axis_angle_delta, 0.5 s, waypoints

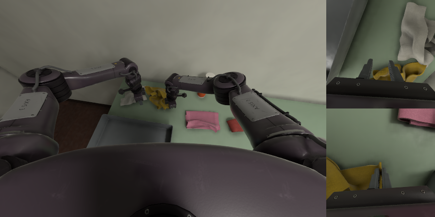R 525 -55 43, 0 0 -100, -98 -19 0, 6. L 523 157 136, 0 -1 -100, 97 25 0, 40. Base. Head 0 62. Camera 123 1 781, 46 0 -89, 0 -100 0

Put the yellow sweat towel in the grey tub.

right position: -1.8 -3.0 5.6; rotation: -0.01 0.05 -1.00 6.0; gripper: 0.1
left position: 0.0 0.0 0.0
base: 0.0 0.0 0.0
